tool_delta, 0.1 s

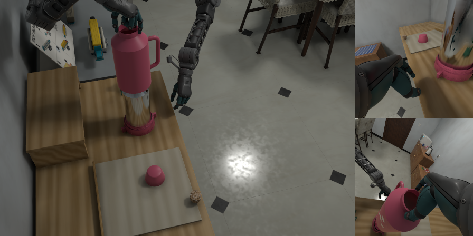R -165 756 1062, 1 100 1, 99 -1 -13, 43, tips 15 6 124, 15 84 126, 6 44 63, -10 43 56. L -13 1212 1144, -40 91 -11, -26 0 96, 22, tips 15 -21 125, 15 -72 125, 6 -43 74, -10 -40 66. Base. Camera 1263, 0 75 66, 100 0 0

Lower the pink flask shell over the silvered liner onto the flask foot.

R499500540500501500485t502527497i503473496m500500500r500500500 L500500500500500500499t500500500i499500500m500500500r500500500 B500500500
